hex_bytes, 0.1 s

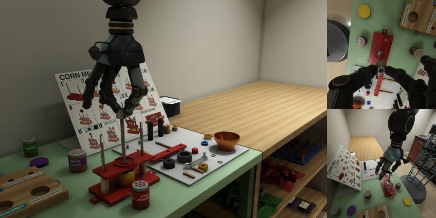R -108 201 722, -4 100 -1, -83 -3 56, 15, tips 0 -21 175, 30 94 176, 0 17 177, -30 96 176. Camera 431, 0 28 96, 100 1 0

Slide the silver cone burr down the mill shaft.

7FE801818800800800FFD800800800800800800800800800800800800
